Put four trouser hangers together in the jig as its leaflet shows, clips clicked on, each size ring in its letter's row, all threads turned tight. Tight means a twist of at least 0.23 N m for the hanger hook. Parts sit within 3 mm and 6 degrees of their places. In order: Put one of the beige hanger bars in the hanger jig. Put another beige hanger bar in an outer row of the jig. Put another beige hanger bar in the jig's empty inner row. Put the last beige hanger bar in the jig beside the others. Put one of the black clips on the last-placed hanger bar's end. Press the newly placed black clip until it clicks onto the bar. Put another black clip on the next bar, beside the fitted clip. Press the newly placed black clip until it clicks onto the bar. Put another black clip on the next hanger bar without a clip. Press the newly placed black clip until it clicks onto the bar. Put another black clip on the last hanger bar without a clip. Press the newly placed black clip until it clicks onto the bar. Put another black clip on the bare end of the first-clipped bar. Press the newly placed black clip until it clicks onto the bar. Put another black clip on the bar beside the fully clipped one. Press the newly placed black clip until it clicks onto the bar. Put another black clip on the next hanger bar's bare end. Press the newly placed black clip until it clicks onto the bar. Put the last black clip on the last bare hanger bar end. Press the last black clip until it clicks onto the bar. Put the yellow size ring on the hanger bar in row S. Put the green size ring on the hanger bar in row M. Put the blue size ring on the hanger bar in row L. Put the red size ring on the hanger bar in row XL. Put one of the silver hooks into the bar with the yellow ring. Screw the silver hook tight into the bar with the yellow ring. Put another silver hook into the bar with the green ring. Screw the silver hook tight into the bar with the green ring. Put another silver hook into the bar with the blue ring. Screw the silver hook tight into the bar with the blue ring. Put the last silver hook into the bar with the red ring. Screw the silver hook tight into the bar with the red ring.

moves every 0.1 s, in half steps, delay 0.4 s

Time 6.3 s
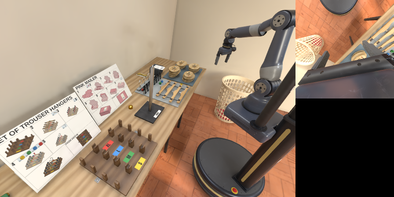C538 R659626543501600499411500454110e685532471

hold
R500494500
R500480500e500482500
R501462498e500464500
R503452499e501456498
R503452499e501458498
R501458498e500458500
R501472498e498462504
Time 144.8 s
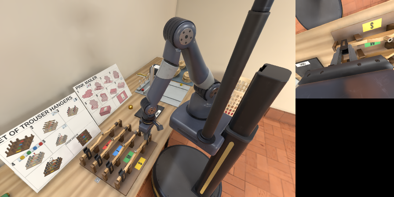C538 R508675387501600500452500412023e533536397

R502492501500500500517
R502482501
R499474497497500501525
R495470491495500502500
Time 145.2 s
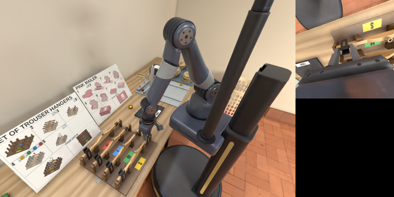C538 R508675387501600500452501412034e533536397

R489474480497500503525
R479482463
R473492450500500500525
R470500446
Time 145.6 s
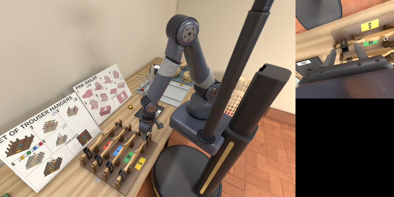C538 R508670386500600499452499412068e537533399

R478504460498500499516
R491502481
hold
hold
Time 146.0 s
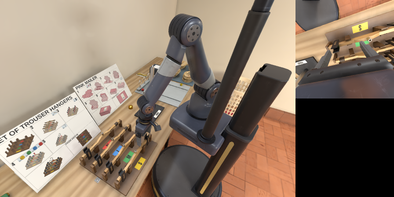C538 R502668377499600498452498412101e537534394

R501506503
R499520502
R499524502
R502514501
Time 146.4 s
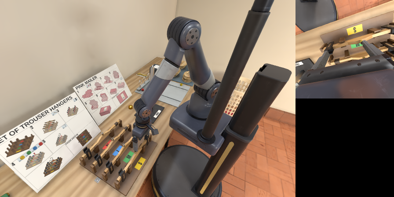C538 R501668374500600498452498413109e536535393

hold
hold
hold
R502500501
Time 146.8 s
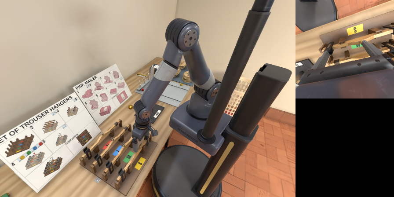C538 R501670374500600498452498413110e535536392

R504484506499500502497
R510464524
R519452549499500502494
R532468583
R546490608500500500495
R554500620
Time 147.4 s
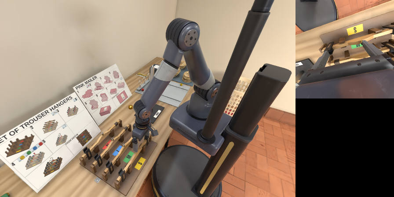C538 R501668375499600498452498412107e538534395

R555500618500500500495
R557500617503500499500
R561500619503500499494
R562500617
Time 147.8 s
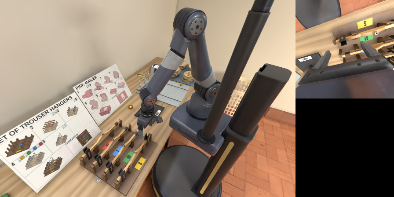C538 R509663394499600498452497413097e544527407

R564500618502500501495
R563502619504500500500
R561502619504500500495
R560502621503500499500
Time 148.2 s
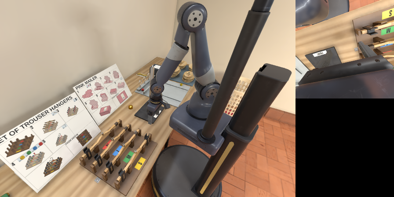C538 R521663419499600497452497412086e548524421

R560500621503500499495
R556500621
R552502624503500497495
R547502626
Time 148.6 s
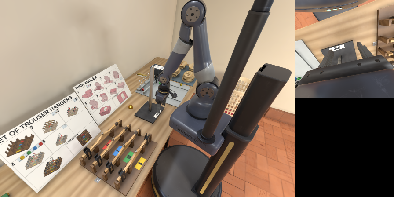C538 R534663443499600498452497412076e555523437

R543502626503500499494
R536500626
R530500630503500497495
R521500632
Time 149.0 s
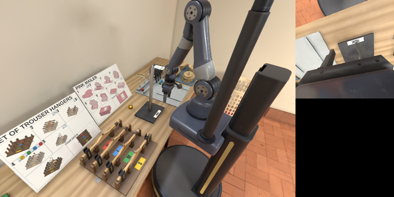C538 R545664469499600498452498413066e562525452

R512502631503500499495
R503502633
R495500632503500499495
R482500631
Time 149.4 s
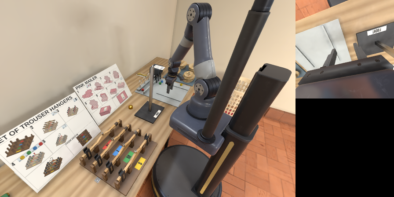C538 R552664496499600498452498413055e567530464

R473502627501500498495
R462502623
R454500620502500501496
R445500616
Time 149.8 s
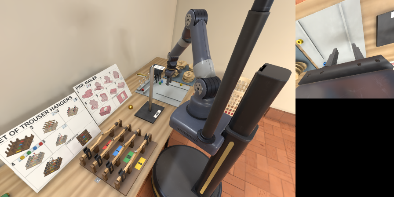C538 R551664524500600499451499413045e567540478

R442502608502498501497
R442508593
R448514578
R467520549
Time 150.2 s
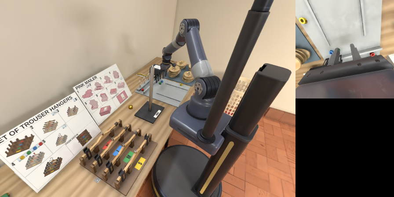C538 R542664551500600499451499413036e562556490

R484522524
R494512508
R497504501
hold
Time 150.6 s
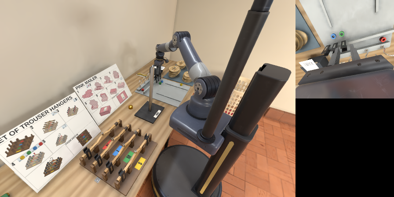C538 R530667570500600499452499412033e556574499

hold
hold
hold
hold
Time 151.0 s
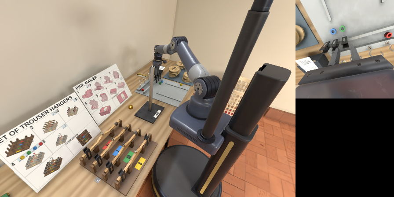C538 R529670572500600499452499412033e556577499

R502496496
hold
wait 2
R501508498502502501500
R501520498
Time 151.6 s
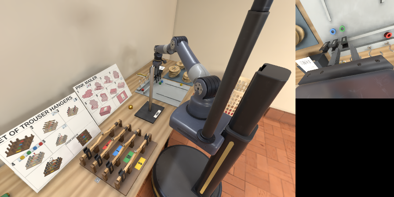C538 R529669571500600499452500412033e556576499

R501534498
R501540498
R501536498
R503524499
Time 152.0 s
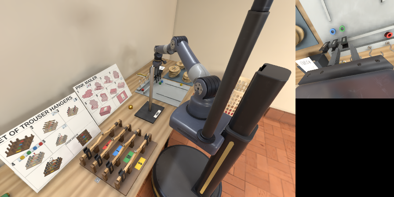C538 R529672571500600500451500413033e556577499

R503512499
hold
hold
R501498498500500500467
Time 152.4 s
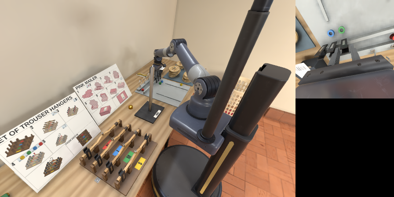C538 R529679571500600500451500413033e555582501

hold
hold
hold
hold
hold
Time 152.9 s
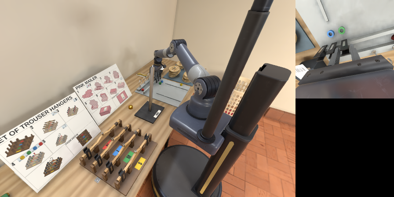C538 R529680571500600500451500413027e555582501

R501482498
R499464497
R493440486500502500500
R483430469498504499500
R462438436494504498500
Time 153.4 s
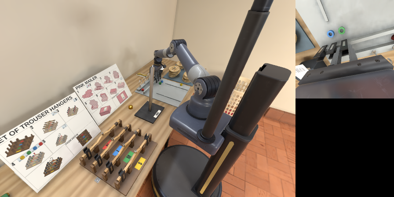C538 R529680571500600500451500413023e555581501

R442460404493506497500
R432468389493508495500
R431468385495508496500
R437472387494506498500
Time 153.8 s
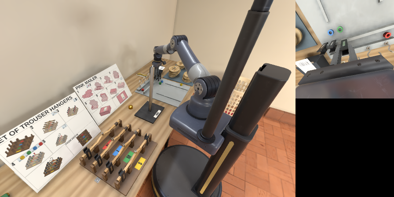C538 R526667567500600500450500414024e554569495

R438474385496506498500
R439474386499506497500
R441476382499506497500
R443478383500506500500
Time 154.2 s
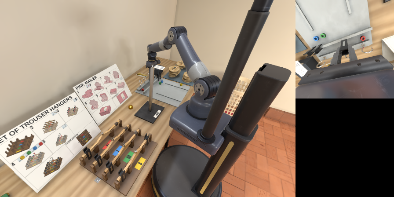C538 R512660543503600496445498416023e546555482

R440478384502504501500
R427480394505504504500
R414484405506502507500
R412486405505502509500
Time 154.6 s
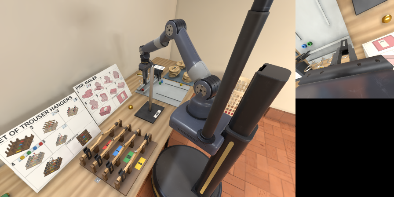C538 R499655518505600495442499419023e540545468

R420486397505500509500
R432488387503500508500
R445490382501498507500
R463492376
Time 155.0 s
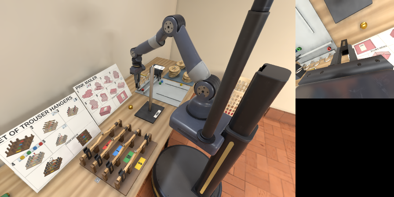C538 R483652496502600499440501420023e534541455

R479492370498496504500
R496496370497494501500
R508496367497494501500
R525498367496494498500
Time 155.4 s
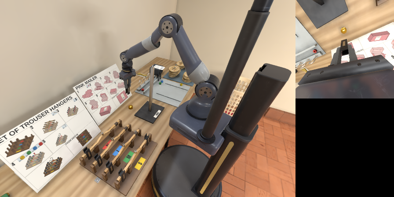C538 R469650471497600502440500420023e531538441

R536498372497494497500
R548500375497494497500
R557500379497494497500
R563502385500492496500
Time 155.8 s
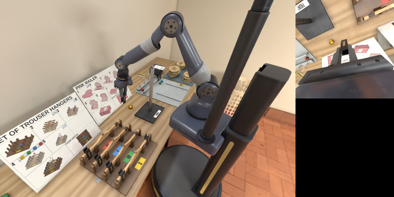C538 R468649443496600501443499418023e533533428

R566506389500492496500
R560518404499492497500
R549530425499494497500
R529536456498496499500
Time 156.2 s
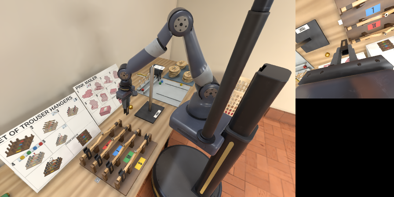C538 R479649416499600500447500415023e539529416

R513532484498498499500
R503518497
R502506501
hold
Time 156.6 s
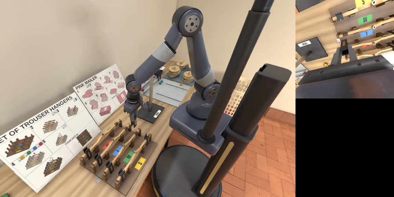C538 R491654397501600501451501413023e540529408

hold
hold
hold
R501500503
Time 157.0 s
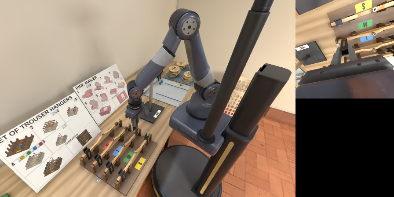C538 R491658396501600501452501412023e538530407

hold
R501500503
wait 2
R504506502
R506514500497498501500
R504516500
R502514501
R502516501
R502520501
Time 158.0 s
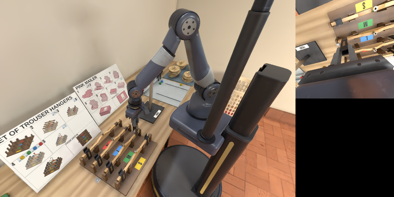C538 R492659396501600500452501412023e537531407

R502524501
R502530501
R502536501
R502538501
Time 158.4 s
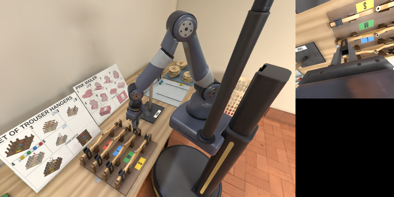C538 R492662396501600499452500412023e535532407

R501532503
R501524503
R502514501
hold
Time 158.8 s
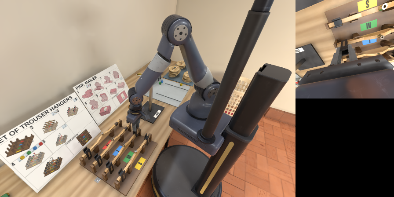C538 R492670396501600499452500412023e529537405

hold
hold
R501500503500500500511
hold
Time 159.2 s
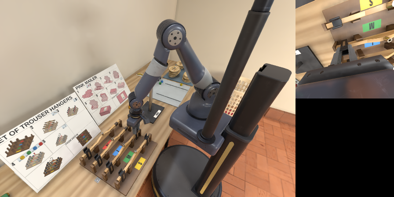C538 R492675396501600499452500412023e526539405

R502498501
hold
R502492501500500500517
R502482501
R499474497499500502525
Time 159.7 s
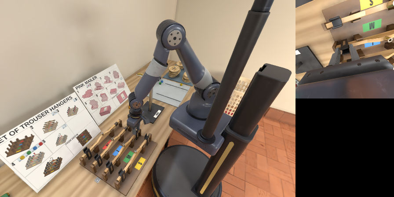C538 R492675396501600499452500412034e526540405

R495472491497500503500
R488476478497500503525
R479482461
R473492450500500500525
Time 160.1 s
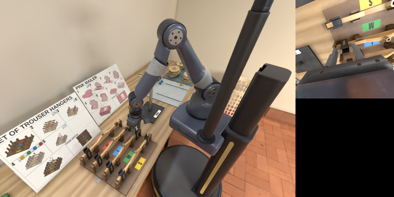C538 R492672396501600499452500412055e529537405

R472500447
R478502460498500499516
R490500483
R499500497
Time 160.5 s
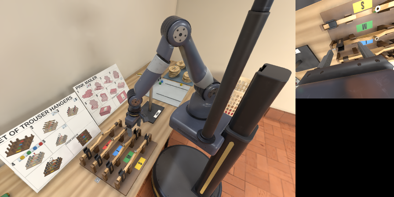C538 R488668390499600498453498412089e530537402

hold
R502506501
R502520501
R502524501
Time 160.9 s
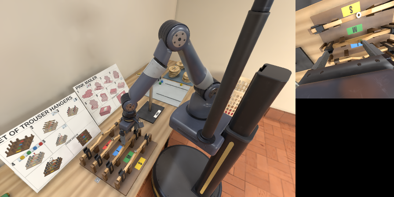C538 R484668383500600498452498412109e529539399

hold
hold
hold
R502504501
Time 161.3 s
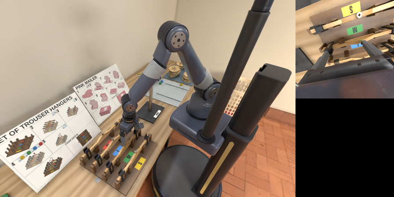C538 R484670383500600498452498412110e527540399

R502494501
R502478501
R504462502
R502462501499500502500
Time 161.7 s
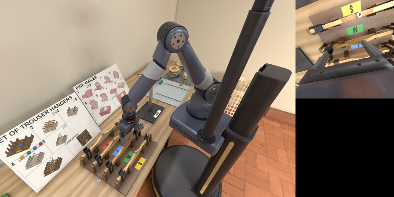C538 R484670383500600498453498412110e527540399

R502474501
R502486501
hold
hold
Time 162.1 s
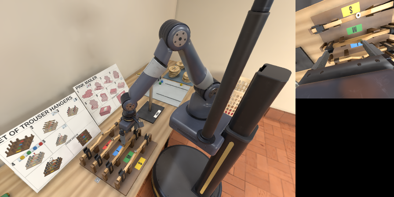C538 R485665383500600497452498412109e531537400

hold
B500496500
B500483500
B501468501
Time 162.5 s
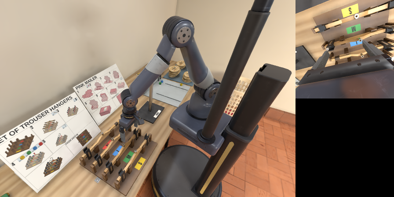C538 R485663383499600498453497412109e532536400

B501457501
B501456501
B500464501
B500481500
